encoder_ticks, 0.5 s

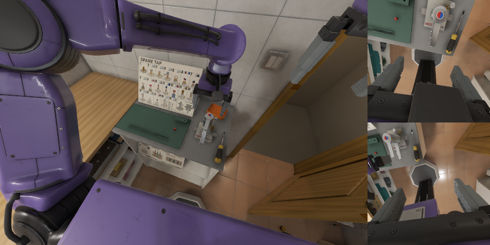R joints 159 41 65 93 84 145 -2, 375 -193 516, 0 0 -100, -10 -99 0, 94. L joints 145 7 52 91 -5 -90 77, 447 5 311, -3 2 -100, -8 -100 -2, 94. Torso joints 799. Base. Head 14 54. Camera 121 18 655, 56 14 -81, 25 -97 0
3859,2512,2784,3103,3001,3697,2029,94,3698,2130,2641,3085,1986,1027,2921,94,799,0,0,2048,2210,2668

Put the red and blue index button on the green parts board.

3859,2511,2783,3102,3001,3698,2027,94,3640,2199,2701,3138,1870,1044,2958,94,799,0,0,2048,2208,2667
